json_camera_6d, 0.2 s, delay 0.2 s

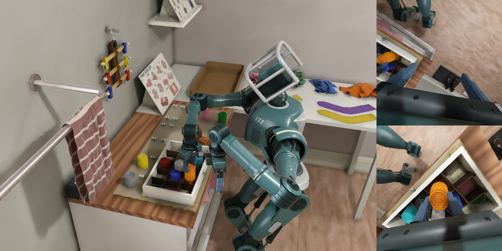R 9 199 1683, 0 84 55, -72 38 -58, 39. L 111 203 1385, 0 84 55, 9 54 -83, 110. Base. Camera 1210, 0 -84 -54
{"right": {"position": [0.009, 0.199, 1.683], "rotation": [0.696, 0.391, -0.602, -0.718, 0.380, -0.583], "gripper": 0.039}, "left": {"position": [0.111, 0.203, 1.385], "rotation": [0.996, -0.054, 0.074, 0.091, 0.545, -0.834], "gripper": 0.110}, "base": [0.000, 0.000, 0.000]}

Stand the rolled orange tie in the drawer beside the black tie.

{"right": {"position": [0.009, 0.241, 1.711], "rotation": [0.696, 0.391, -0.602, -0.718, 0.377, -0.586], "gripper": 0.039}, "left": {"position": [0.110, 0.203, 1.385], "rotation": [0.996, -0.054, 0.074, 0.091, 0.545, -0.834], "gripper": 0.110}, "base": [0.000, 0.000, 0.000]}
